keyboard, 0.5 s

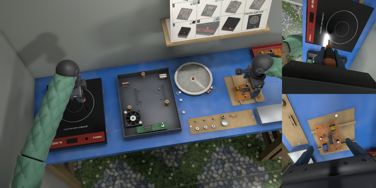R 478 1342 727, 1 100 0, -14 0 99, 106. L -322 1168 603, 0 100 0, -14 0 99, 29. Base. Camera 1415, -4 89 46, 100 5 0

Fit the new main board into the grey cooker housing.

R> f22 w1 q1 L> x29
